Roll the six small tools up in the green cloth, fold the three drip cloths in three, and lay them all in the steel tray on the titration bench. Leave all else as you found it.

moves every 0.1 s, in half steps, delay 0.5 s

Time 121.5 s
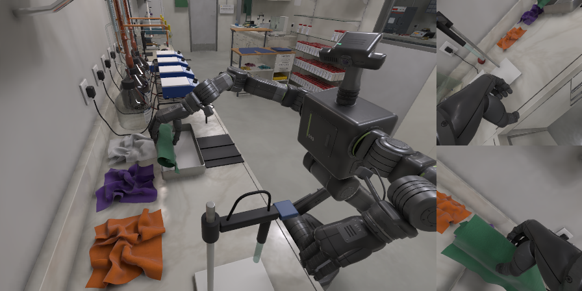C535 R452601399465593487413463468046t517502624i521564626m504562626r488560622l472558609e521575486 L558617306499600500600501510045t515483624i521423626m504423626r488423622l472420609e656594292

R458502534498500503500
R462504529497500505500
R466504527
R478504521500500503500
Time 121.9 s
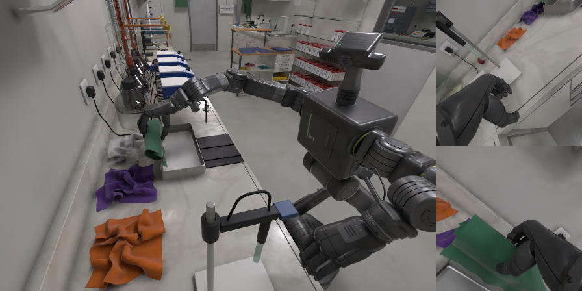C535 R440600407462591486414459468046t517502624i521564626m504562626r488560622l472558609e521577489 L558617306499600500600501510045t515483624i521423626m504423626r488423622l472420609e656594292

R487506515500500503500
R495510511
R501512508
R507516507
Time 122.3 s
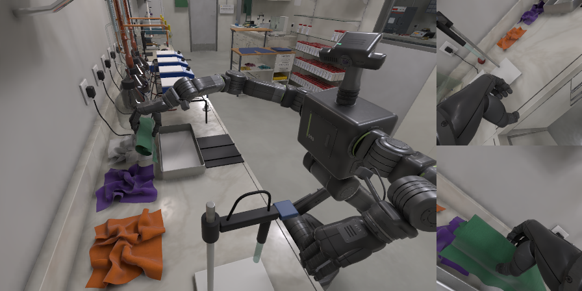C535 R431602413459590484416456468046t517502624i521564626m504562626r488560622l472558609e521580490 L558617306499600500600501510045t515483624i521423626m504423626r488423622l472420609e656594292

R509520509
R509520509
R508514506
R506506502
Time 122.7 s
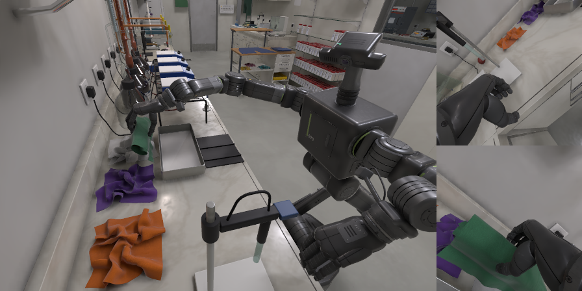C535 R427603416458589485416455468046t517502624i521564626m504562626r488560622l472558609e521582490 L559617306499600500600501510045t515483624i521423626m504423626r488423622l472420609e656594292

R503500502
hold
hold
hold
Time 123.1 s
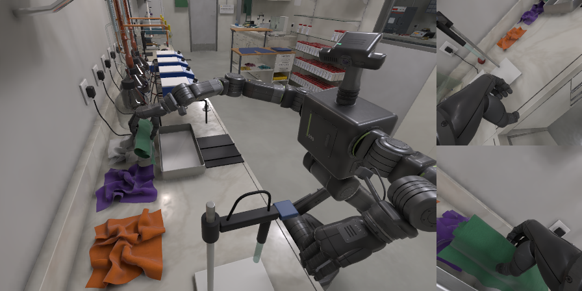C535 R428608418458589484417455468046t517502624i521564626m504562626r488560622l472558609e521584493 L559617306499600500600501510045t515483624i521423626m504423626r488423622l472420609e656594292

hold
hold
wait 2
R509500504
R515506506
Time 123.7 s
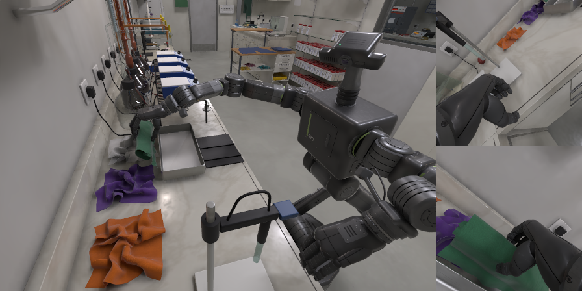C535 R428609418458589485417455468046t517502624i521564626m504562626r488560622l472558609e521584493 L558617306499600500600501510045t515483624i521423626m504423626r488423622l472420609e656594292

R523510509
R527512510
R529514508
R530516509
R530518509
R530518509
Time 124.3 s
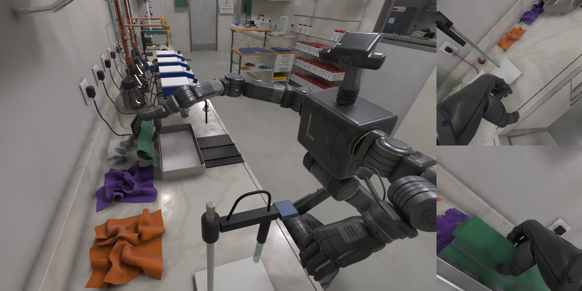C535 R429610418458589485417455468046t517502624i521564626m504562626r488560622l472558609e521585495 L558617306499600501600501510045t515483624i521423626m504423626r488423622l472420609e656594292

R529516511
R529516511
R527516510
R527516507
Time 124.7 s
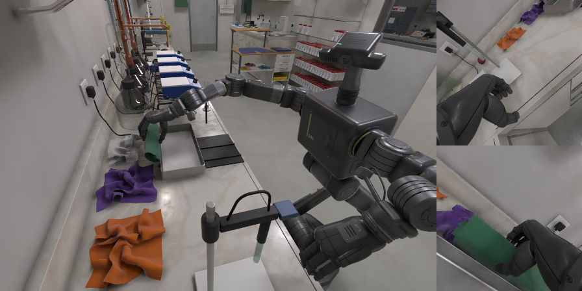C535 R436614420457589485417455469046t517502624i521564626m504562626r488560622l472558609e522586500 L559617306499600501600501510045t515483624i521423626m504423626r488423622l472420609e656594292

R524514507500500497500
R521510508
R519508508501500498500
R519510508502500497500
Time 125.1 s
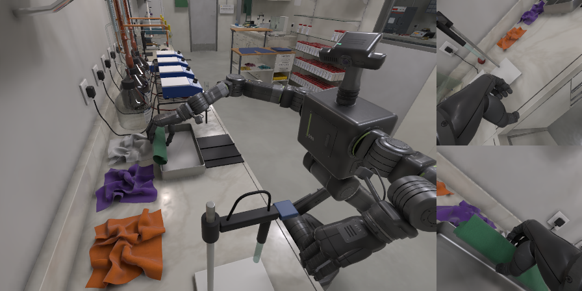C535 R441618421457589485417455468046t517502624i521564626m504562626r488560622l472558609e524588505 L559617306499600501600501510045t515483624i521423626m504423626r488423622l472420609e656594292

R515510506501500496500
R512508504501500496500
R508510503502500494500
R503510502503500492500
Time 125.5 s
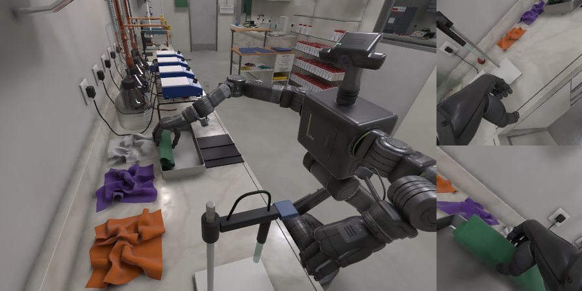C535 R447622423458590484416456469046t517502624i521564626m504562626r488560622l472558609e525590509 L559617306499600501600501510045t515483624i521423626m504423626r488423622l472420609e656594292

R502512501505500489500
R502510501504500488500
R503508502503500490500
R502506504504500491500
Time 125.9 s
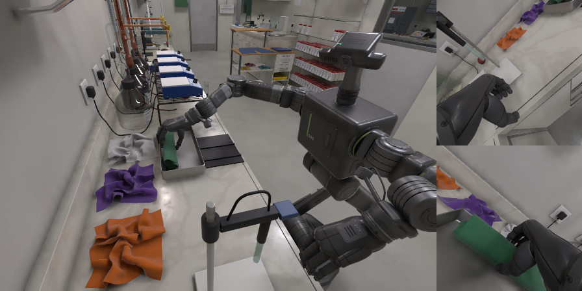C535 R450625424461591485415458468046t517502624i521564626m504562626r488560622l472558609e525591510 L558617306499600500600501510045t515483624i521423626m504423626r488423622l472420609e656594292

hold
hold
R499506502
hold
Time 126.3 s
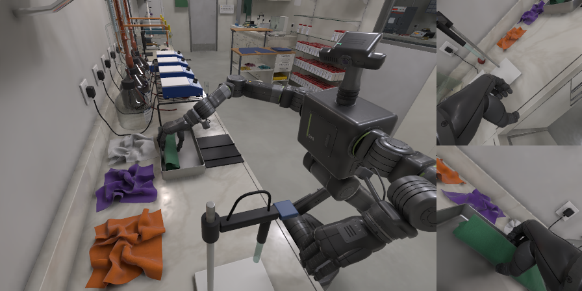C535 R451628424468594488412465467046t517502624i521564626m504562626r488560622l472558609e525590508 L558617306499600500600501510045t515483624i521423626m504423626r488423622l472420609e656594292

hold
R499506502500500497500
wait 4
R502506504t499526499i500489497m500495498r500499499l500502500
R505504503t499520499i500500499m500504499r500508500l499511501
R507500505t498514500i500512500m500514500r500514500l499517501
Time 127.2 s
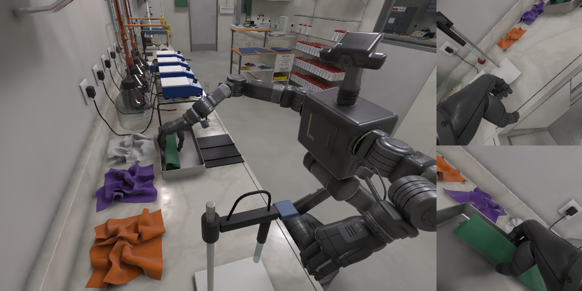C535 R451628424471595489411469467046t517502624i521564626m504562626r488560622l472558609e524589507 L559617306499600500600501510045t515483624i521423626m504423626r488423622l472420609e656594292

R507496505t499510500i500515499m500511499r500518500l500519500
R508494506t499507500i500512499m500514499r500512500l501513499
R509496504r500507500l501508499
R509496504t499500500i500502500m500505500
R508498503t500499500i500499500
R508498503m500499500l500501500
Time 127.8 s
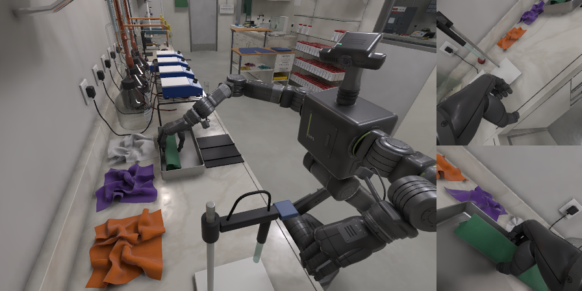C535 R452629424471595490411470467046t516508624i521570626m504568626r488568622l471568610e525589508 L559617306499600500600501510045t515483624i521423626m504423626r488423622l472420609e656594292

R508498503501500498500
R507498505
R505498503501500498500
R505494503500500497500
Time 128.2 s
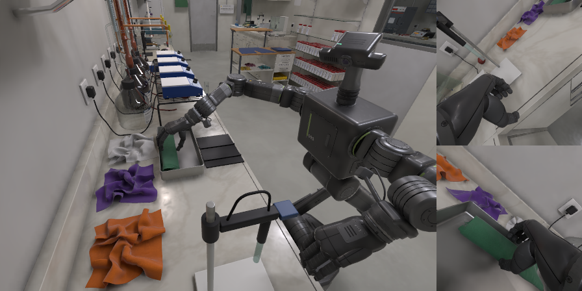C535 R453628424472595490411470467052t515514624i521582625m504581625r488580622l472581609e525589509 L559617306499600500600501510045t515483624i521423626m504423626r488423622l472420609e656594292

R505488503500500497500
R503484502
R503480502501500498500
R503476500
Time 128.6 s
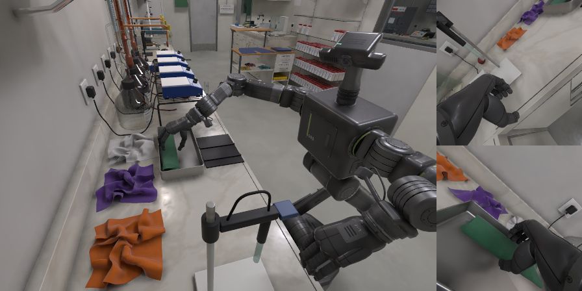C535 R455628425472596490411470466052t515513624i521580625m504581625r488580622l472583609e525589510 L559617306499600500600501510045t515483624i521423626m504423626r488423622l472420609e656594292

R505472496501500498500
R507468490
R508464486500500497500
R507462483
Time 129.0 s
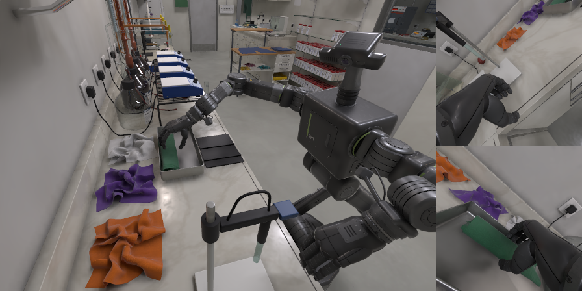C535 R456626425474596490410472466052t515513624i521580625m504581625r488580622l472583609e525588510 L559617306499600500600501510045t515483624i521423626m504423626r488423622l472420609e656594292

R508462481501498498500
R508462481501498498500
R508464481
R508470486
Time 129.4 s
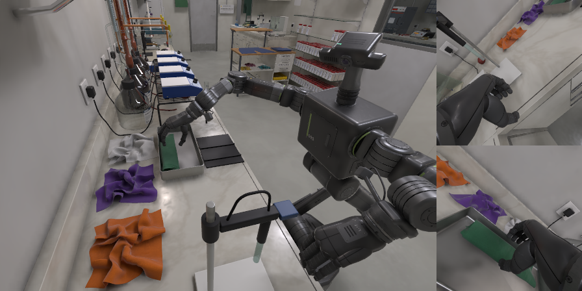C535 R456621424475596491410474466052t515513624i521580625m504581625r488580622l472583609e525585508 L559617306499600500600501510045t515483624i521423626m504423626r488423622l472420609e656594292

R506476492501500498500
R502488497
R502494501
hold
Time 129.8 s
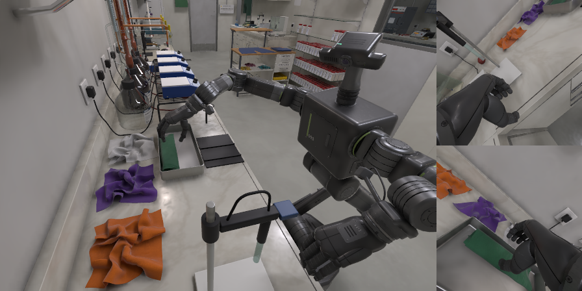C535 R458613419477597491410475465052t515513624i521580625m504581625r488580622l472583609e524581504 L559617306499600500600501510045t515483624i521423626m504423626r488423622l472420609e656594292

hold
R504498501 L494498518500498500500i500501500m500501500l500501500
R508500499t500501500l500499500 L486498534500494500500t500499500r500501500l500502500
R511502498500498497500i500499500m500499500 L476498544500492500500i500502500
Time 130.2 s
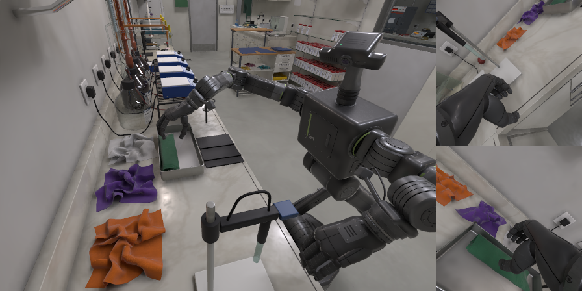C535 R459608416478597492409476465052t515513624i521580625m504581625r488580622l472583609e524578501 L559617306499600501600501510045t515483624i521423626m504423626r488423622l472420609e656594292

R513502499m501500500r500499500 L467498550500490500500r500502500l501502500
R516500499501498498500t500505500i500497500m500499500 L460500555500488500500t500495499i500503499m500502499
R517500497502498497500t500501500i500500501m500500501l500499500 L458500559499486502500t500498500i500502500m500502500r500502500l500502500
R520500497501498496500t500504500i500498500m500498500 L454498558499486502500t500496500i500503500m500502500l500501500e411488490
R520500497501496496500t500499500i500499500r500499500 L449498557500488500500t500500501i500501500m500502500r500502500l500501500e406484497
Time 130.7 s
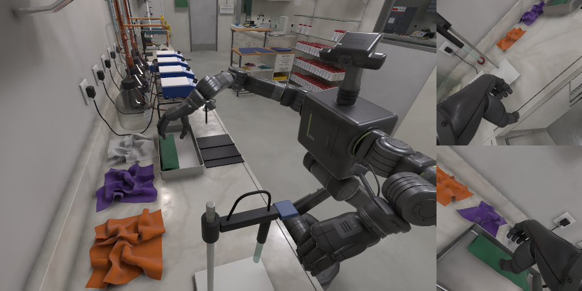C535 R460608416478597492409476465052t515513624i521580625m504581625r488580622l472583609e524578501 L557617310499600501599501512044t515483624i521424626m504424626r488423622l472421609e653593291

R522500496501496496500i500499500 L447498553500488500500t500497500i500502500l500501500
R522502496502498497500 L448502549500486500500t499500500i500501500l500502500
R523502495502498497500 L449502540500488500500m500501500
R525502493502496494500l500499500 L448500532500490500500t500499500m499500500r500502500l500502500
